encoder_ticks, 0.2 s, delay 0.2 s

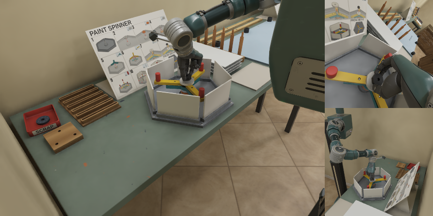R joints 60 57 -87 111 44 -103 142, 449 -295 101, 1 2 -100, 8 -100 -2, 25, tips 12 26 124, 24 65 125, 6 68 125, -10 43 56, -22 42 51. Torso joints 860. Base. Camera 70 386 529, 47 -64 -60, -82 -56 -5
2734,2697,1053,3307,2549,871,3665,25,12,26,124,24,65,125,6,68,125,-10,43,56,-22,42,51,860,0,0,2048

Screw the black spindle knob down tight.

2702,2632,1143,3187,2689,753,3885,10,17,55,114,22,54,121,5,54,119,-10,44,56,-21,41,51,860,0,0,2048
